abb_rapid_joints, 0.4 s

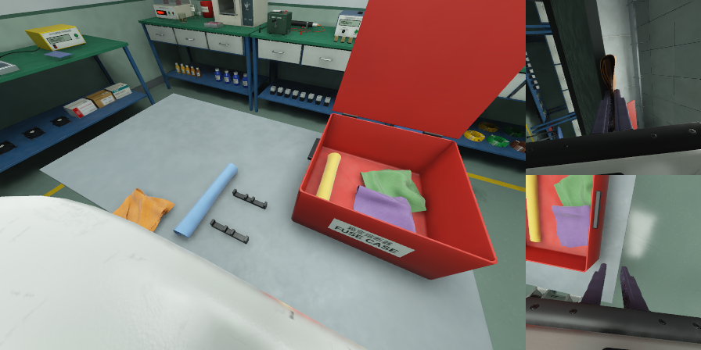R joints 130 64 -114 83 -67 103 20, 451 -406 1077, 0 13 -99, 0 -99 -13, 28. L joints -33 4 52 55 -21 102 -45, 147 478 788, 88 0 47, -47 0 88, 5. Torso joints 332. Base. Head 25 50. Camera 140 33 1297, 58 27 -77, 42 -91 0
T_ROB_R: MoveAbsJ [130.5,63.8,-113.6,83.3,-66.9,102.8,19.9], vmax, fine, tool0;
T_ROB_R: g_MoveTo 28.2;
T_ROB_L: MoveAbsJ [-33.0,4.1,52.3,55.4,-20.8,102.2,-44.8], vmax, fine, tool0;
T_ROB_L: g_MoveTo 5.1;
Set_torso [332.1];
Set_base [0.0,0.0,0.0];
Set_head [25.1,49.9];

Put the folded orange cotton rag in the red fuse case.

T_ROB_R: MoveAbsJ [130.4,63.8,-113.6,83.4,-67.0,102.7,19.9], vmax, fine, tool0;
T_ROB_L: MoveAbsJ [-33.0,-1.4,61.3,65.0,-28.6,98.4,-37.2], vmax, fine, tool0;
T_ROB_L: g_MoveTo 4.1;
Set_base [-0.1,0.0,0.0];
